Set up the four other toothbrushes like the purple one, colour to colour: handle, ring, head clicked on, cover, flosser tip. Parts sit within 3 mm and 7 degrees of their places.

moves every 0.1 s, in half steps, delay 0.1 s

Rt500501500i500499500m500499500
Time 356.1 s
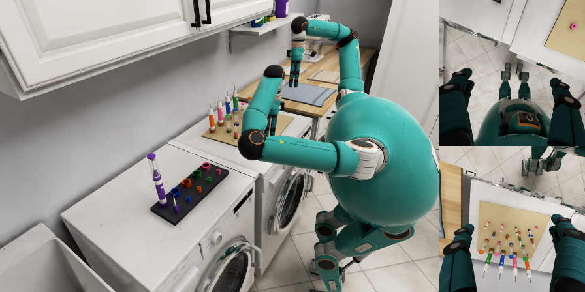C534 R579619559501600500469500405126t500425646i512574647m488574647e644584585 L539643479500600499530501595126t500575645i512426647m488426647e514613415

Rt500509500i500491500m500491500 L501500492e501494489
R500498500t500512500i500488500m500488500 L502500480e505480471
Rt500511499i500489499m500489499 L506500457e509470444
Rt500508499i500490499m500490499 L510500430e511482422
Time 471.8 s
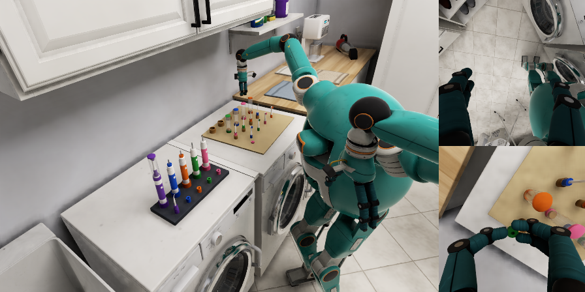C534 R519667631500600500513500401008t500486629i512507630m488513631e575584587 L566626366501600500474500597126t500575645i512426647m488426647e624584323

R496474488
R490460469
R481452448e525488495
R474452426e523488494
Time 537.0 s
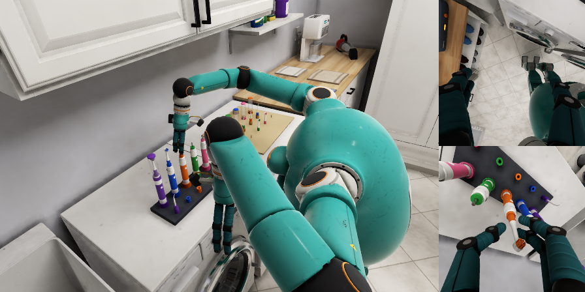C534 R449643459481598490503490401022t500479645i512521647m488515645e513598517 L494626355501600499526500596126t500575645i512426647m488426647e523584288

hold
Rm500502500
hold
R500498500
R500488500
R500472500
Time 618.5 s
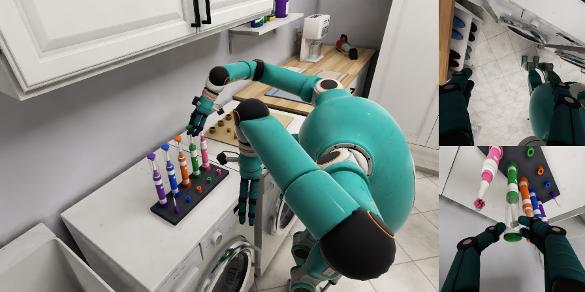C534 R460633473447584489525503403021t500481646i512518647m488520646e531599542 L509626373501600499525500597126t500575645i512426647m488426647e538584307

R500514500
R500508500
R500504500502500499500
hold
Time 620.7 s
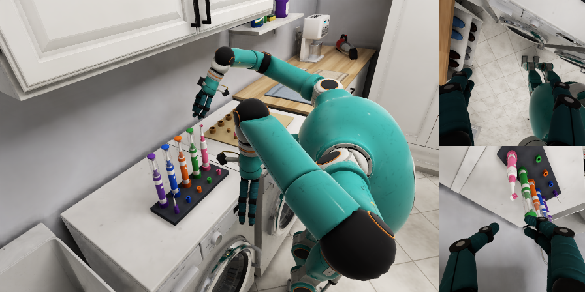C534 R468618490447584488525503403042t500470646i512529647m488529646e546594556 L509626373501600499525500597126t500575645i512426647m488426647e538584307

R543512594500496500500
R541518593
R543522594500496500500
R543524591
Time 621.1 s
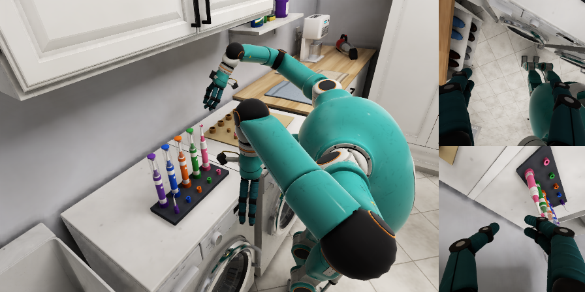C534 R478621511447584487528502404042t500470646i512529647m488529646e566597567 L509626373501600500525500597126t500575645i512426647m488426647e538584307

R543528594500496503500
R543528594500494503500
R541528593
R541528593500496500500
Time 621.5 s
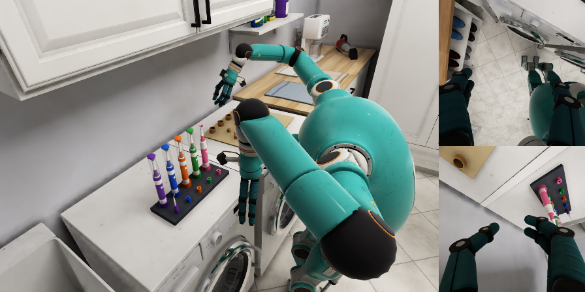C534 R487627532446583484532502405042t500470646i512529647m488529646e589595571 L509626373501600500525500597126t500575645i512426647m488426647e538584307

R540526591500494500500
R543524594
R544526596501496502500
R543526594500496503500
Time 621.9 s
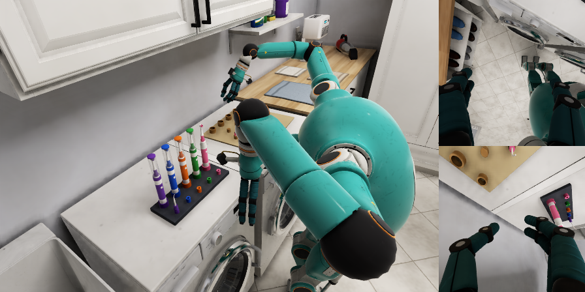C534 R495633549447583481534501406042t500470646i512529647m488529646e601591570 L509626373501600499525500597126t500575645i512426647m488426647e538584307

R543524591500496500500
R543526591500496500500
R541528593
R541530593503498500500
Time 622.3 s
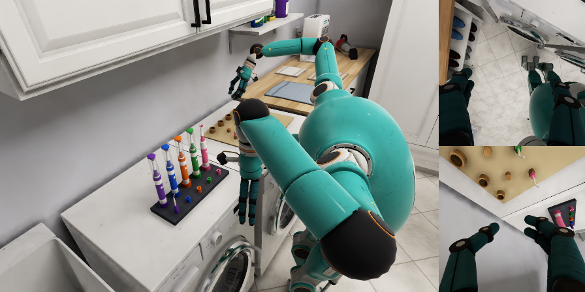C534 R505639570447582478537500407042t500470646i512529647m488529646e610586567 L509626373501600499525500597126t500575645i512426647m488426647e538584307

R541534593
R540540591
R538546585
R532550572
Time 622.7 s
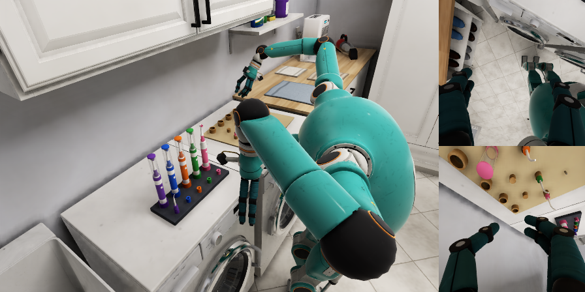C534 R515648593447582478538500408042t500470646i512529647m488529646e609588567 L509626373501600499525500597126t500575645i512426647m488426647e538584307

R525552557
R515548534
R507542515
R501528504
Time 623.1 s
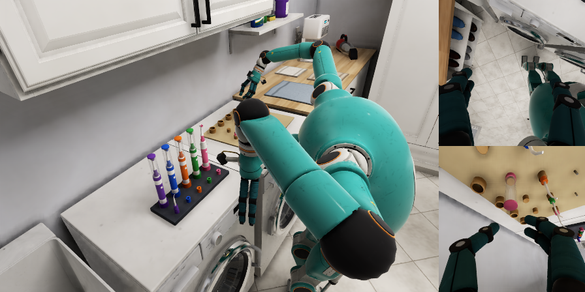C534 R519658603446581478538500408042t500470646i512529647m488529646e607592569 L509626373501600499525500597126t500575645i512426647m488426647e538584307

R500514500
R500506500
R500504500
hold
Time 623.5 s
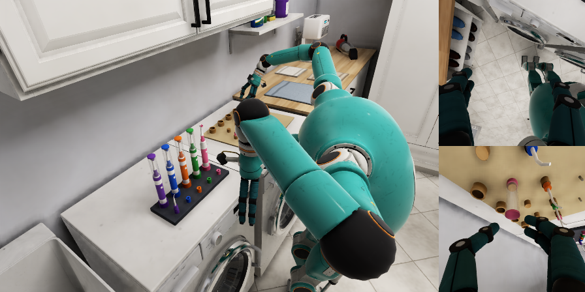C534 R519661603446582478538500408042t500470646i512529647m488529646e606593570 L509626373501600499525500597126t500575645i512426647m488426647e538584307

hold
hold
R501512502
R504524502
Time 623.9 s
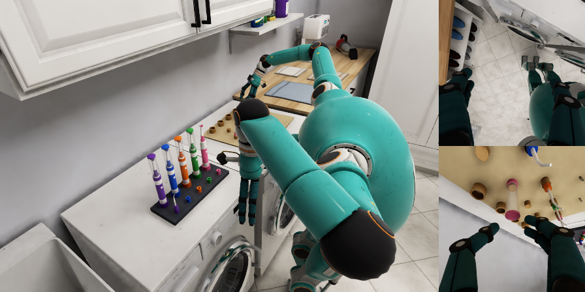C534 R519663603446582478538500408042t500470646i512529647m488529646e606593570 L509626373501600499525500597126t500575645i512426647m488426647e538584307

R501538502
R501544502502500499500
R500534500
R500518500
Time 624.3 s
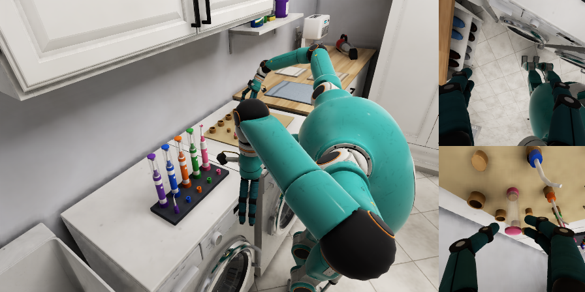C534 R520671604447582478538500408042t500470646i512529647m488529646e605596571 L509626373501600499525500597126t500575645i512426647m488426647e538584307

R500510500
R500506500
R500504500
hold
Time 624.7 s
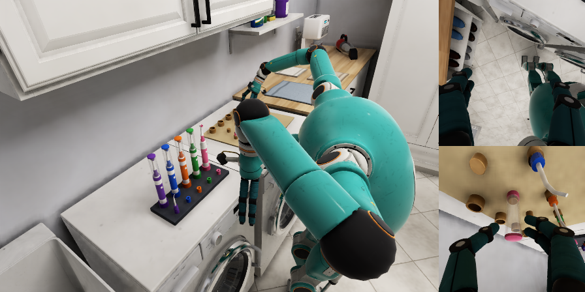C534 R520672603447582478538500408042t500470646i512529647m488529646e605596571 L509626373501600499525500597126t500575645i512426647m488426647e538584307

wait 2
R497500500t500506499i500494499m500495500
R494500499
Rt500506500i500495500
Rt500505500i500496500m500495500
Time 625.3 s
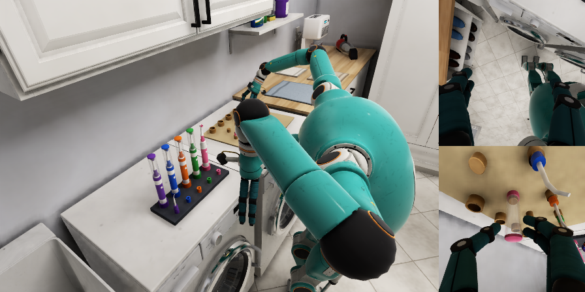C534 R519672603447582478538500408035t500474645i512525646m488526646e604597571 L509626373501600499525500597126t500575645i512426647m488426647e538584307

Rt500505500i500496500
Rt500505500i500495500m500496500
Rt500505500i500496500m500496500
Rt500499500i500496500m500495500
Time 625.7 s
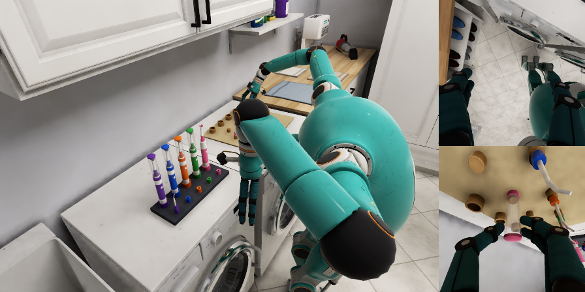C534 R519672603447582478538500408024t500479646i512521646m488521646e604597571 L509626373501600499525500597126t500575645i512426647m488426647e538584307

Rt500503499i500499500m500498500
Rt500507498i500497499m500497499
Rt500509497
Ri500495498m500495498
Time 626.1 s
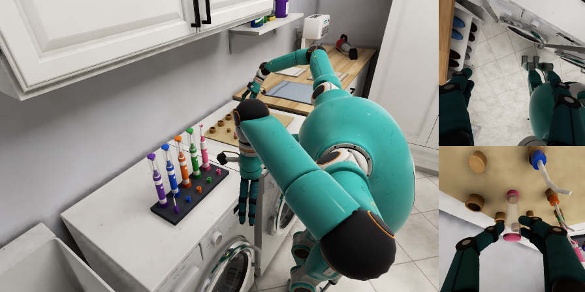C534 R519672603447582478538500408023t500480646i512519647m488520647e604597571 L509626373501600499525500597126t500575645i512426647m488426647e538584307

Ri500494498m500494498
Rm500493498
Rm500494498
hold
R500494500
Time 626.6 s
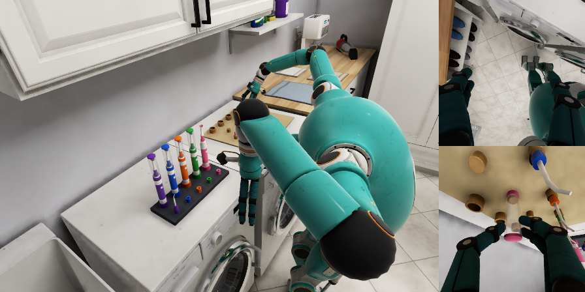C534 R519672603447582478538500408021t500481645i512519646m488520647e604597571 L509626373501600499525500597126t500575645i512426647m488426647e538584307

R500486500
R500476500
R499472498
R500476500
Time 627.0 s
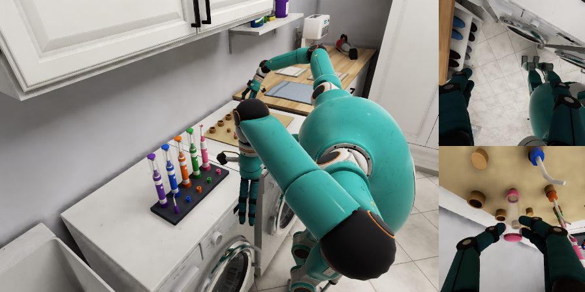C534 R519668603447582478538500408021t500481645i512519646m488520646e605595570 L509626373501600499525500597126t500575645i512426647m488426647e538584307

R500484500
R500490500
R502492499
hold
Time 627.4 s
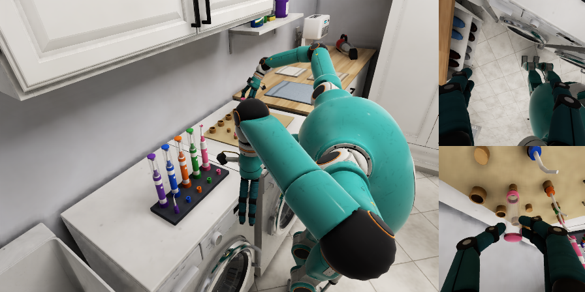C534 R519665603447582478538500408021t500481645i512519646m488520646e606594570 L509626373501600499525500597126t500575645i512426647m488426647e538584307

R500498500
hold
hold
R497488497
R495474491
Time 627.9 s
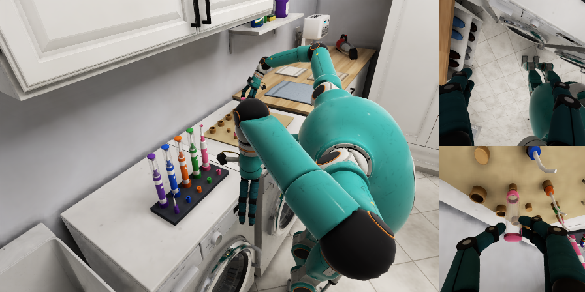C534 R519664603447582478538500408021t500481645i512519646m488520646e606593570 L509626373501600499525500597126t500575645i512426647m488426647e538584307

R490454475
R483440457498500501500
R474434439
R468438426
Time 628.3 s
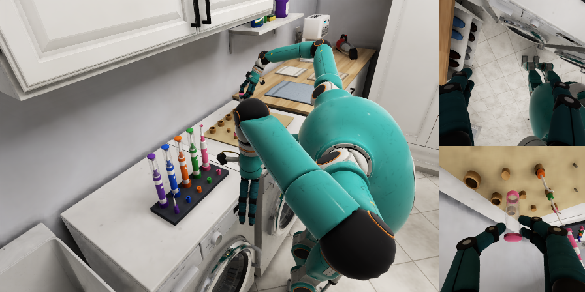C534 R515652594447582478538500408021t500481645i512519646m488520646e609588568 L509626373501600499525501597126t500575645i512426647m488426647e538584307

R465442418
R463446416e507494497
R463448416
R462448412500502500500
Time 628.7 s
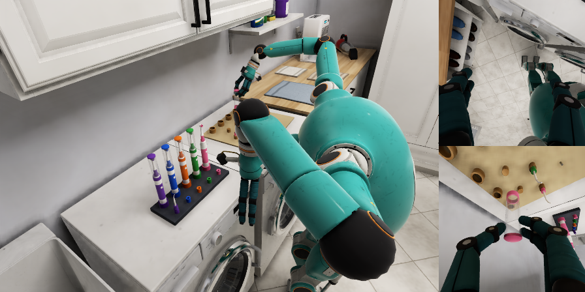C534 R507639576447582479538501408021t500481645i512519646m488520646e611586566 L509626373501600499525501597126t500575645i512426647m488426647e538584307

R464454411
R464454411
R462454412499502498500
R462454412
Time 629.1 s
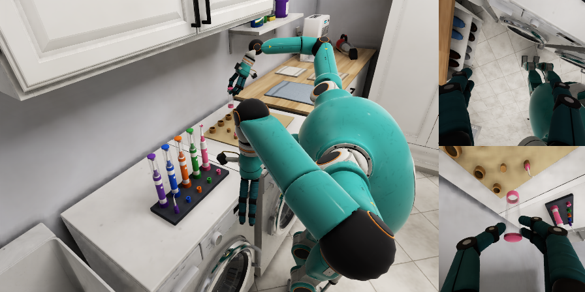C534 R500629557447583481536502407021t500481645i512519646m488520646e606588568 L509626373501600499525501597126t500575645i512426647m488426647e538584307

R464452411
R466450414500502500500e434518510
R465448415e423516506
R464448414500502500500e412510499
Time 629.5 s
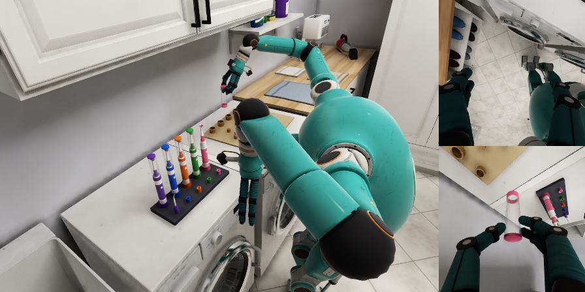C534 R492617538447583483535503406021t500481645i512519646m488520646e591593571 L509626373500600499525501597126t500575645i512426647m488426647e538584307

R464454414499502498500e404502490
R462452412
R461458411
R461464411500502500500
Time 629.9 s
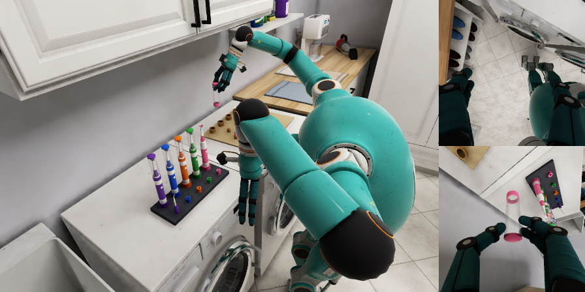C534 R485608521447583484534503406021t500481645i512519646m488520646e575593569 L509626373501600499525501597126t500575645i512426647m488426647e538584307

R460470409
R457476406500500500500
R459486407
R461496413
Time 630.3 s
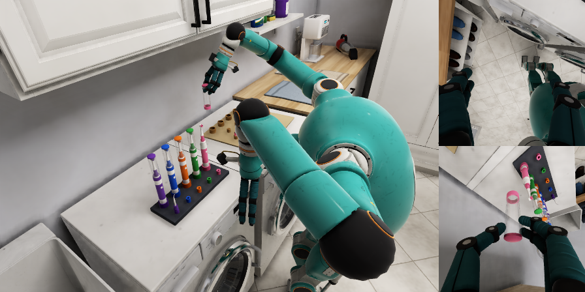C534 R476602500447583485533504406021t500481645i512519646m488520646e554590559 L509626373501600499525501597126t500575645i512426647m488426647e538584307

R467510431
R477524449
R487532472
R494534489
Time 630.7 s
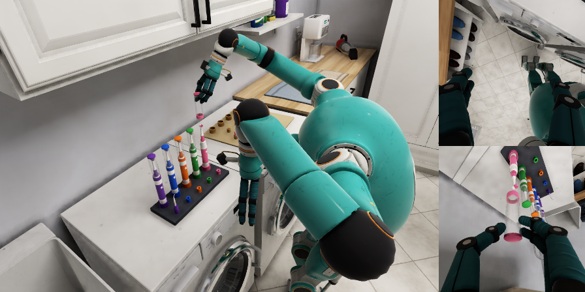C534 R469606486447583485533504406021t500481645i512519646m488520646e541589550 L509626373501600499525501597126t500575645i512426647m488426647e538584307

R497526497
R500514500499500498500
R500506500
R500504500
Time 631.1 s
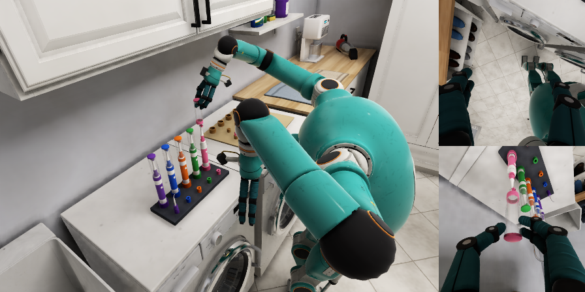C534 R469610485447583484533503406021t500481645i512519646m488520646e541591551 L509626373501600499525500597126t500575645i512426647m488426647e538584307

hold
hold
hold
R503506503
R504510505
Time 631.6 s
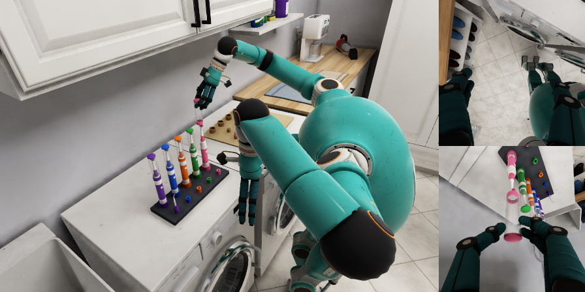C534 R469610486447584484533503406021t500481645i512519646m488520646e541592551 L509626373501600499525500597126t500575645i512426647m488426647e538584307

R503512503
R501514502
R500520500502500499500
R500526500
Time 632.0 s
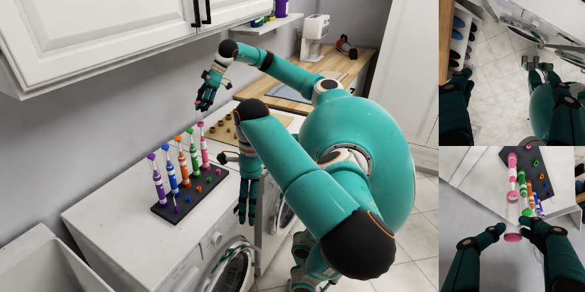C534 R469614486448584485533503406021t500481645i512519646m488520646e542593552 L509626373501600499525500597126t500575645i512426647m488426647e538584307

R499530498
R500532500
R500532500e506508508
R500532500
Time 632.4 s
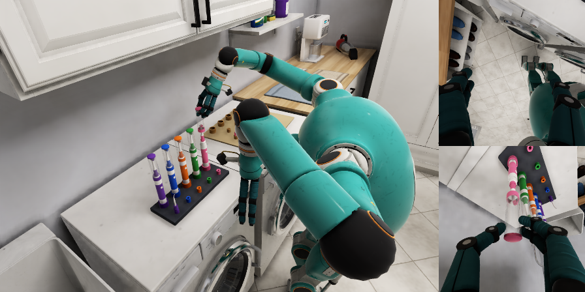C534 R469620486448584485533504406021t500481645i512519646m488520646e542596553 L509626373501600499525500597126t500575645i512426647m488426647e538584307

R500532500
R500534500
R501534502
R500532500
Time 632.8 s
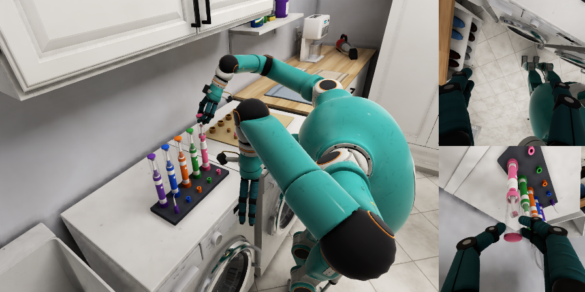C534 R469627486448584485533504406021t500481645i512519646m488520646e543599554 L509626373501600499525500597126t500575645i512426647m488426647e538584307

R500532500
R500530500
R500524500
R500516500
